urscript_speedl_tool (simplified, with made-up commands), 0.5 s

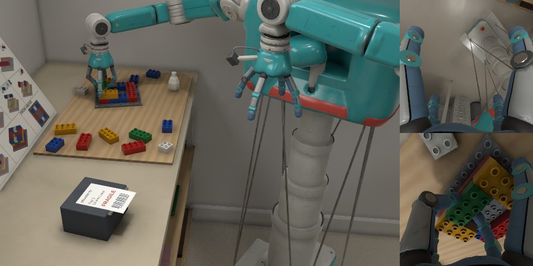R -313 685 1443, 0 100 0, 100 0 8, 25, tips 0 -18 122, 76 0 122, 0 20 123, -75 0 122. L 165 451 892, 0 100 0, -83 0 56, 126, tips 0 73 123, 73 0 123, 0 -73 123, -73 0 123. Base. Camera 1541, 2 51 86, 100 -4 0

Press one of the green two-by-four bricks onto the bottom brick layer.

right: speedl(in_tool([0.001, 0.000, 0.024, 0.00, 0.00, 0.00]), a=5)
right: rq_move(235)
right: set_thumb([0.000, 0.000, 0.000])
right: set_index([0.000, 0.000, 0.000])
right: set_middle([0.000, 0.000, 0.000])
right: set_ring([0.000, 0.000, 0.000])
left: speedl(in_tool([0.000, 0.000, 0.000, 0.00, 0.00, 0.00]), a=5)
left: rq_move(0)
left: set_thumb([0.000, 0.000, 0.000])
left: set_index([0.000, 0.000, 0.000])
left: set_middle([0.000, 0.000, 0.000])
left: set_ring([0.000, 0.000, 0.000])
set_base([0.000, 0.000, 0.000])
